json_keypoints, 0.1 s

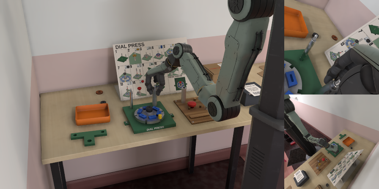R 604 8 876, 1 2 -100, 92 39 2, 13, tips 19 41 148, 31 73 150, 7 73 149, -14 51 68. Base. Camera -532 768 1588, 76 -46 -47, -52 -85 -1
{"arm": {"points": [602.7, 5.3, 996.2, 589.2, 2.0, 875.9, 619.2, 14.5, 876.6], "thumb": [18.5, 41.4, 148.4], "index": [30.8, 73.0, 149.6], "middle": [7.4, 73.2, 149.5], "ring": [-14.2, 51.3, 67.7]}, "base": [0.0, 0.0, 0.000]}

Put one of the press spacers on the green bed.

{"arm": {"points": [602.5, 5.2, 997.0, 594.9, 4.2, 876.8, 613.3, 11.9, 877.2], "thumb": [19.4, 55.4, 143.9], "index": [29.5, 65.7, 147.2], "middle": [7.3, 66.2, 146.4], "ring": [-14.3, 51.3, 67.6]}, "base": [0.1, 0.0, 0.000]}
